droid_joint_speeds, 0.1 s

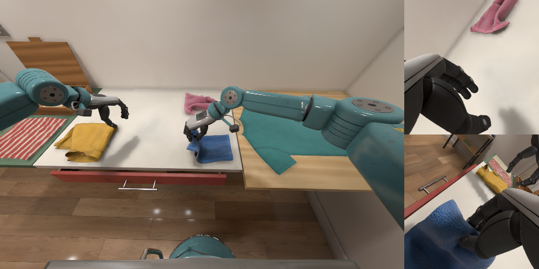R joints 91 22 -93 83 111 -46 -45, 508 28 195, 0 12 -99, -5 99 12, 0, tips 16 41 123, 22 58 126, 4 56 124. L joints 80 68 -69 105 73 -59 18, 553 322 255, -1 0 -100, -94 34 1, 40, tips 15 -19 124, 21 -74 125, 4 -74 125. Torso joints 241. Base. Head 0 50. Camera 173 0 623, 64 0 -77, 0 -100 0

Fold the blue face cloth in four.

[-0.12, 0.30, 0.18, 0.12, 0.13, -0.07, -0.26, 1.00, 0.000, 0.000, 0.000, 0.000, 0.000, 0.000, -0.003, -0.015, -0.007, 0.00, 0.00, 0.00, -0.01, 0.01, 0.00, -0.01, 0.58, 0.000, 0.000, 0.000, 0.000, 0.000, 0.000, 0.000, 0.000, 0.000, 0.000, 0.000, 0.000, 0.00, 0.00, 0.00]
